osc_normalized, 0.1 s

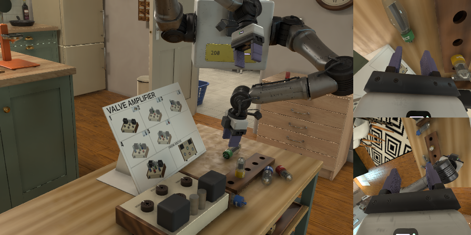R 392 0 409, 53 0 -85, -70 -56 -44, 59. L 297 -10 92, -14 -11 -98, 95 27 -16, 44. Base. Camera 1469 -243 602, -94 2 -34, 1 100 4

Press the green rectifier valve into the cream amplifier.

[0.000, 0.000, 0.000, 0.000, 0.000, 0.000, -0.26, -0.009, 0.000, -0.003, -0.023, -0.036, -0.211, -0.01, 0.000, 0.000, 0.000]
